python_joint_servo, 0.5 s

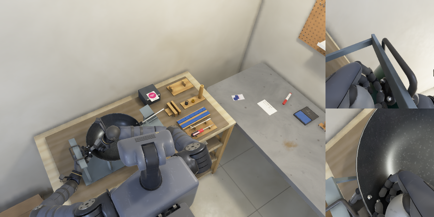R joints 49 14 -66 93 42 -71 138, 531 109 166, 4 85 -52, 50 -47 -73, 4, tips 17 33 106, 18 61 108, 7 44 74, -10 41 66, -21 39 60. L joints 44 39 -95 68 53 61 112, 533 109 165, 0 -93 37, -100 1 0, 0, tips 18 -36 106, 19 -55 108, 7 -44 68, -10 -41 60, -22 -41 55. Torso joints 774. Base. Camera -295 183 1478, 52 -34 -78, -52 -85 2
right.servo_j([0.858, 0.243, -1.154, 1.623, 0.727, -1.241, 2.410])
right.gripper.move(0.004)
right.move_thumb(0.017, 0.033, 0.106)
right.move_index(0.018, 0.061, 0.108)
right.move_middle(0.007, 0.044, 0.074)
right.move_ring(-0.010, 0.041, 0.066)
right.move_little(-0.021, 0.039, 0.060)
left.servo_j([0.764, 0.682, -1.663, 1.190, 0.920, 1.067, 1.948])
left.gripper.move(0.000)
left.move_thumb(0.018, -0.036, 0.106)
left.move_index(0.019, -0.055, 0.108)
left.move_middle(0.007, -0.044, 0.068)
left.move_ring(-0.010, -0.041, 0.060)
left.move_little(-0.022, -0.041, 0.055)
torso.move(0.774)
base.move(0.000, 0.000, 0.000)

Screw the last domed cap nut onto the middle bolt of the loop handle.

right.servo_j([0.882, 0.225, -1.151, 1.591, 0.790, -1.283, 2.449])
right.gripper.move(0.000)
right.move_index(0.019, 0.053, 0.108)
right.move_middle(0.007, 0.044, 0.075)
right.move_ring(-0.010, 0.041, 0.065)
right.move_little(-0.021, 0.039, 0.059)
left.servo_j([0.766, 0.683, -1.663, 1.192, 0.920, 1.064, 1.947])
left.move_thumb(0.018, -0.038, 0.106)
left.move_index(0.019, -0.053, 0.107)
left.move_ring(-0.010, -0.041, 0.061)
left.move_little(-0.021, -0.040, 0.055)
